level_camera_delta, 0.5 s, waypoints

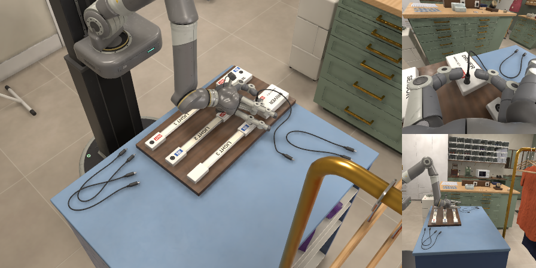R 171 1047 1017, 91 30 28, 30 -2 -95, 22, tips 0 -24 158, 30 124 157, 0 22 160, -30 124 157. Base. Camera 1988, -3 77 63, 100 3 0

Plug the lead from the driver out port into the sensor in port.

R448458507493480515499t500500500i500500500m500500500r500500500 B500500500
